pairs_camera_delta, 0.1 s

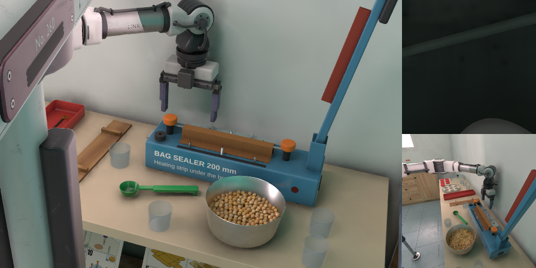R -27 -53 1275, -6 85 52, 95 21 -23, 107. Base. Camera 710, 7 -85 -52

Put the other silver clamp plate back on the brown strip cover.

position x=-2 y=+24 z=+14 | base forward=+0 left=+0 turn_left=+0.0
